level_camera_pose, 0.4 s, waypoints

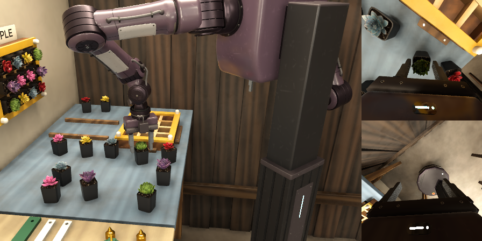R 371 438 1356, 0 100 0, 84 0 -55, 110. L -128 552 1030, 0 100 0, 93 0 38, 57. Base. Camera 1411, 1 40 92, 100 -2 0
R593610589500600500584500445110 L468638508500600500593500538057 B500500500

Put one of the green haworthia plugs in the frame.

L468638507500600500593500538051
